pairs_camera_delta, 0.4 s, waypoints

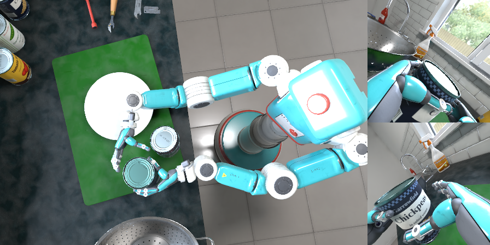R -134 103 863, 56 82 -11, -83 56 -4, 63, tips 10 -18 76, 14 80 76, 3 81 76, -8 81 74, -19 78 60. L -106 134 827, -92 -39 3, 39 -91 16, 63, tips 10 12 79, 14 -74 80, 2 -73 81, -9 -73 79, -19 -71 66. Camera 1010, 0 -17 -99

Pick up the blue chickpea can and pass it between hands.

R: position x=+9 y=+12 z=-2 rotation rx=-0.6 ry=+0.6 rz=-2.4 thumb thumb_x=+0 thumb_y=-1 thumb_z=-1 index index_x=+1 index_y=+0 index_z=+0 middle middle_x=+0 middle_y=-1 middle_z=+0 ring ring_x=+0 ring_y=+1 ring_z=-1 little little_x=+0 little_y=+0 little_z=-1 | L: position x=+0 y=+0 z=-1 grip=-3 thumb thumb_x=+2 thumb_y=-27 thumb_z=+4 index index_x=+0 index_y=+11 index_z=+3 middle middle_x=+1 middle_y=+9 middle_z=+1 ring ring_x=+1 ring_y=+9 ring_z=+2 little little_x=+0 little_y=+1 little_z=+1
